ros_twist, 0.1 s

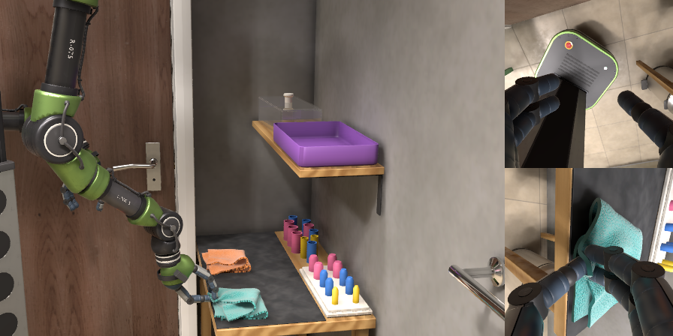R 325 -318 774, 64 -35 -68, 60 -33 73, 0, tips 0 -7 146, 12 5 147, -12 5 148. L 258 61 955, 0 0 -100, 45 -89 0, 56, tips 0 37 145, 12 -36 147, -12 -36 146. Base. Camera -812 -1319 1480, 77 59 -24, 61 -79 0

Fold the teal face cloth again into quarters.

right_twist: {linear: {x: 0.003, y: 0.006, z: -0.003}, angular: {x: 0.00, y: 0.00, z: 0.00}}
right_gripper: {position: 0.000}
right_thumb: {thumb_x: 0.000, thumb_y: 0.000, thumb_z: 0.000}
right_index: {index_x: 0.000, index_y: 0.000, index_z: 0.000}
right_middle: {middle_x: 0.000, middle_y: 0.000, middle_z: 0.000}
left_twist: {linear: {x: 0.000, y: 0.000, z: 0.000}, angular: {x: 0.00, y: 0.00, z: 0.00}}
left_gripper: {position: 0.056}
left_thumb: {thumb_x: 0.000, thumb_y: 0.000, thumb_z: 0.000}
left_index: {index_x: 0.000, index_y: 0.000, index_z: 0.000}
left_middle: {middle_x: 0.000, middle_y: 0.000, middle_z: 0.000}
cmd_vel: {linear: {x: 0.000, y: 0.000}, angular: {z: 0.00}}
